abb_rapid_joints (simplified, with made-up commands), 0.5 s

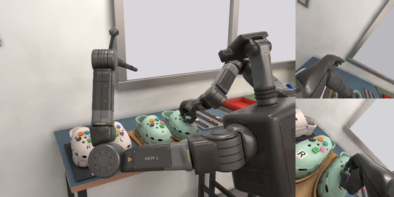R joints 138 12 -101 128 65 -101 119, 457 -12 103, 35 -12 -93, 93 -10 36, 1, tips 17 34 107, 19 56 108, 6 43 74, -10 40 66, -21 39 60. L joints 91 47 -14 99 82 -82 76, 565 232 359, 21 -90 -38, -98 -21 -3, 96, tips 15 12 123, 21 -106 124, 4 -106 125, -13 -107 122, -28 -104 102. Torso joints 122. Base. Camera -279 761 509, 76 -58 -27, -61 -79 -3
T_ROB_R: MoveAbsJ [137.5,11.8,-101.0,128.2,64.6,-101.1,119.1], v10, fine, tool0;
T_ROB_R: g_MoveTo 0.8;
T_ROB_R: Set_thumb [17.4,34.0,106.8];
T_ROB_R: Set_index [18.7,56.0,107.9];
T_ROB_R: Set_middle [6.4,43.5,73.8];
T_ROB_R: Set_ring [-9.5,39.9,66.0];
T_ROB_R: Set_little [-21.4,38.7,59.9];
T_ROB_L: MoveAbsJ [90.8,47.0,-14.3,98.8,82.0,-81.9,76.0], v10, fine, tool0;
T_ROB_L: g_MoveTo 96.0;
T_ROB_L: Set_thumb [15.0,12.0,123.1];
T_ROB_L: Set_index [21.1,-105.7,124.2];
T_ROB_L: Set_middle [4.0,-106.2,125.3];
T_ROB_L: Set_ring [-12.6,-106.9,121.5];
T_ROB_L: Set_little [-28.1,-104.4,102.2];
Set_torso [121.9];
Set_base [0.0,0.0,0.0];

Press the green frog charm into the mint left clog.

T_ROB_R: MoveAbsJ [136.7,11.7,-101.9,128.2,63.4,-100.8,119.6], v20, fine, tool0;
T_ROB_R: g_MoveTo 0.0;
T_ROB_R: Set_thumb [17.4,41.0,106.8];
T_ROB_R: Set_index [18.7,51.0,107.9];
T_ROB_R: Set_middle [6.4,43.5,74.0];
T_ROB_R: Set_ring [-9.5,39.9,66.1];
T_ROB_R: Set_little [-21.3,38.7,60.0];
Set_base [0.2,0.1,0.0];
